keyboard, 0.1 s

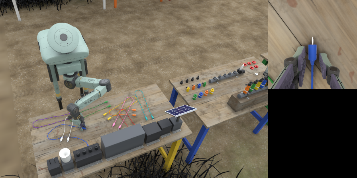R -315 1558 1080, 19 98 2, -20 6 -98, 26. Base. Camera 2399, 5 71 71, 100 -7 0

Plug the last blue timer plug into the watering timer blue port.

> x10
